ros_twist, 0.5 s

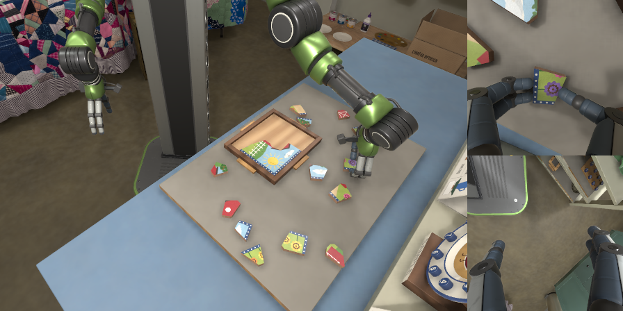R 237 -195 794, 24 4 -97, 96 12 24, 126, tips 0 -75 146, 12 74 147, -12 74 147. L 405 614 825, 0 0 -100, -100 7 0, 35, tips 0 27 129, 12 -24 131, -12 -25 131. Base. Camera 969 247 1496, -65 1 -76, -4 100 5

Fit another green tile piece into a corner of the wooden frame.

right_twist: {linear: {x: 0.000, y: 0.000, z: 0.000}, angular: {x: 0.00, y: 0.00, z: 0.00}}
right_gripper: {position: 0.126}
right_thumb: {thumb_x: 0.000, thumb_y: 0.000, thumb_z: 0.000}
right_index: {index_x: 0.000, index_y: 0.000, index_z: 0.000}
right_middle: {middle_x: 0.000, middle_y: 0.000, middle_z: 0.000}
left_twist: {linear: {x: 0.000, y: -0.001, z: 0.001}, angular: {x: 0.00, y: 0.00, z: 0.00}}
left_gripper: {position: 0.015}
left_thumb: {thumb_x: 0.000, thumb_y: -0.012, thumb_z: -0.004}
left_index: {index_x: 0.000, index_y: 0.006, index_z: -0.002}
left_middle: {middle_x: 0.000, middle_y: 0.006, middle_z: -0.002}
cmd_vel: {linear: {x: 0.000, y: 0.000}, angular: {z: 0.000}}
